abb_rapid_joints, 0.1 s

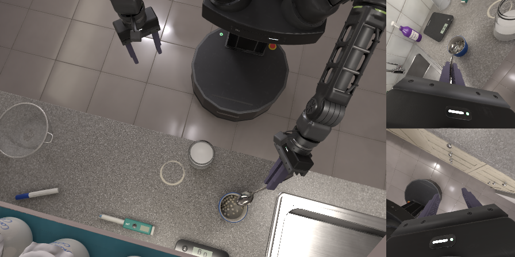R joints 110 19 111 109 -33 73 -32, 432 -329 159, 14 11 -98, 65 -76 0, 66. L joints -37 34 -36 92 16 19 -83, 715 117 136, 67 -16 -73, -73 -32 -60, 8. Torso joints 558. Camera 799 -90 968, -21 -5 -98, -25 97 0
T_ROB_R: MoveAbsJ [110.5,19.4,111.4,109.1,-33.4,72.6,-32.1], vmax, fine, tool0;
T_ROB_R: g_MoveTo 65.8;
T_ROB_L: MoveAbsJ [-36.8,33.5,-36.3,92.3,15.7,18.9,-82.7], vmax, fine, tool0;
T_ROB_L: g_MoveTo 8.1;
Set_torso [557.5];

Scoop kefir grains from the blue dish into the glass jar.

T_ROB_R: MoveAbsJ [110.5,19.4,111.4,109.1,-33.3,72.7,-32.2], vmax, fine, tool0;
T_ROB_L: MoveAbsJ [-48.9,43.2,-50.1,86.5,12.6,22.4,-73.2], vmax, fine, tool0;
T_ROB_L: g_MoveTo 0.0;
